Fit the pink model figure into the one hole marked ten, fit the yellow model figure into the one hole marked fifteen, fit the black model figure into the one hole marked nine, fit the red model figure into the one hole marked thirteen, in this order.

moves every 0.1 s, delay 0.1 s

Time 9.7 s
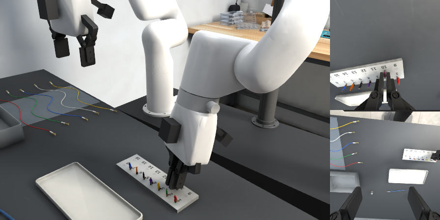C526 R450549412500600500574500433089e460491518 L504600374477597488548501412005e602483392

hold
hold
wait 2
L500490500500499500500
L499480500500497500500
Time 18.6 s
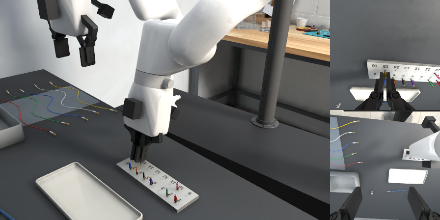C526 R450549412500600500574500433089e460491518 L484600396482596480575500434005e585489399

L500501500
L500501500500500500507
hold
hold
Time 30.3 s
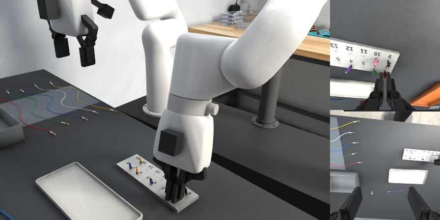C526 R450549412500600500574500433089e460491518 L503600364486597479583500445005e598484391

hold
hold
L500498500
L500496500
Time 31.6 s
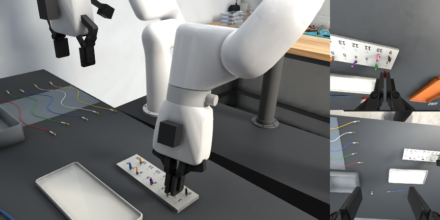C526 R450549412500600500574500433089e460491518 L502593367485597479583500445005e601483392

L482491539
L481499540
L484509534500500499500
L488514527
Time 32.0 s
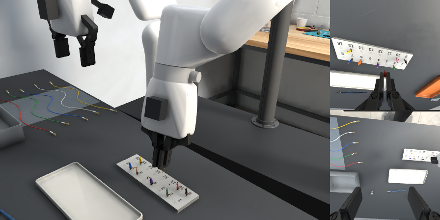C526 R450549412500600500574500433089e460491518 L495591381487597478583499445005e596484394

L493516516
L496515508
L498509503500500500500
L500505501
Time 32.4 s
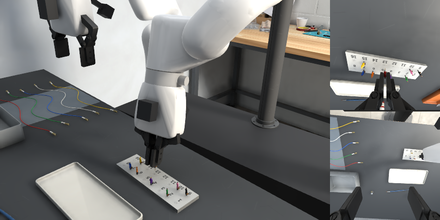C526 R450549412500600500574500433089e460491518 L492596387487597478583499445005e591486395

hold
L500501500
L500501500
L500502500
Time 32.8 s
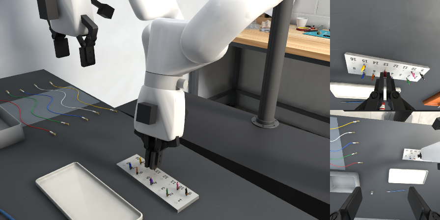C526 R450549412500600500574500433089e460491518 L492597387487597478583498445005e591486395

hold
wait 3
L500500499
hold
hold
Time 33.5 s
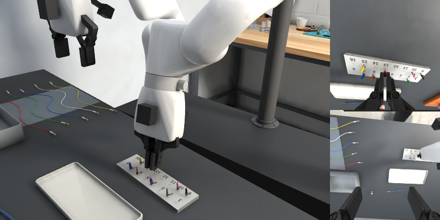C526 R450549412500600500574500433089e460491518 L492598387487597478583498445005e591486395

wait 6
L500500500501500501500
hold
hold
hold
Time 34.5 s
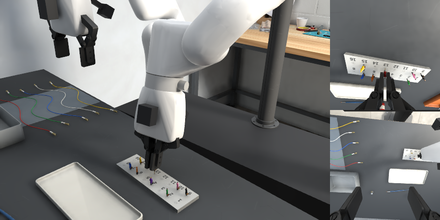C526 R450549412500600500574500433089e460491518 L492598387486597479583500445005e591486395

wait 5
L500501500
hold
L500502500
hold
L500502500
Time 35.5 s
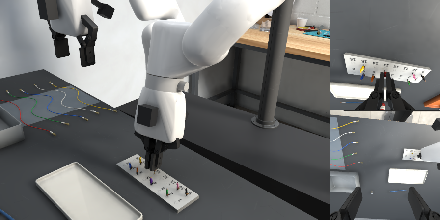C526 R450549412500600500574500433089e460491518 L492598387486597479583500445005e591486395

hold
hold
hold
L500502500
L500503500
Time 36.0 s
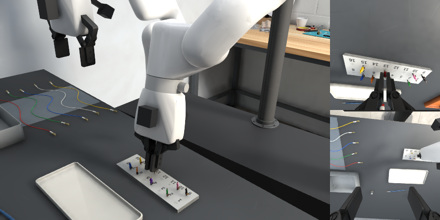C526 R450549412500600500574500433089e460491518 L492599387486597479583500445005e590486395

L500504500
Le499501504
L500501500
L500501500500500500507
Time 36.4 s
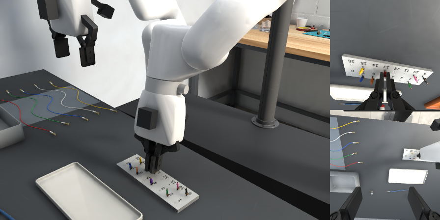C526 R450549412500600500574500433089e460491518 L492600387486597479583500445005e590486396

hold
hold
L500500500
hold
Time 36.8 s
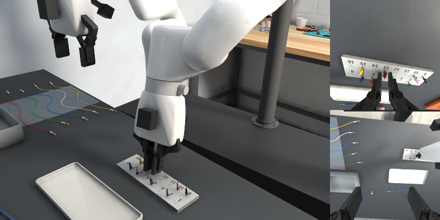C526 R450549412500600500574500433089e460491518 L492600387486597479583500445013e590486396

hold
L500488500
L500475500500500500540
L499459500500500500540
L500455501500500499540
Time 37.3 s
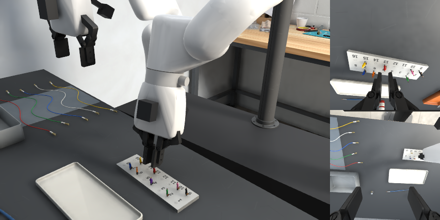C526 R450549412500600500574500433089e460491518 L492591387486597479583500445024e595485395

L500457500500500500540
L500466500500500500540
L501482499500500499527
hold
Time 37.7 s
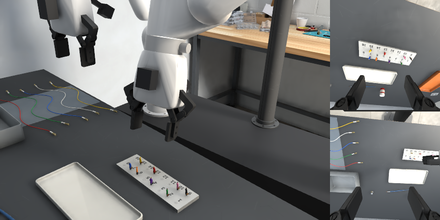C526 R450549412500600500574500433089e460491518 L492578387486597479583500444089e601483394

L500500500
hold
hold
L500500500
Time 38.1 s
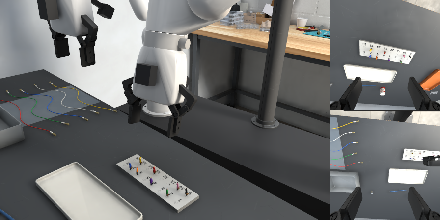C526 R450549412500600500574500433089e460491518 L492578387486597479583499444089e601483394

hold
hold
hold
hold
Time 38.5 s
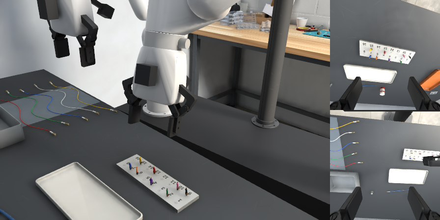C526 R450549412500600500574500433089e460491518 L492577387487597479583499444089e601483394

hold
hold
hold
hold
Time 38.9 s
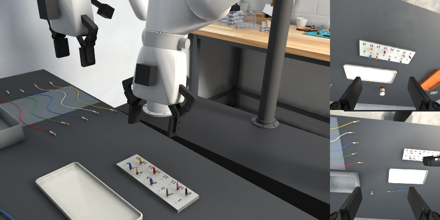C526 R450549412500600500574500433089e460491518 L492577387487597479583499444089e601483394

done
